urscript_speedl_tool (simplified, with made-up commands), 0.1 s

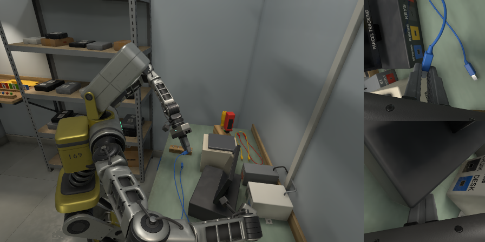R 243 662 480, 14 75 65, 55 -60 58, 0. L 58 564 766, 40 77 -49, -49 63 60, 11. Base. Camera 697, 3 47 88, 100 -5 0

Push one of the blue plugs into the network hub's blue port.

right: speedl(in_tool([0.080, -0.052, -0.006, -0.15, -0.19, 0.33]), a=5)
right: rq_move(255)
left: speedl(in_tool([0.067, -0.069, -0.022, 0.34, 0.66, 0.66]), a=5)
left: rq_move(255)
set_base([0.000, 0.000, 0.00])
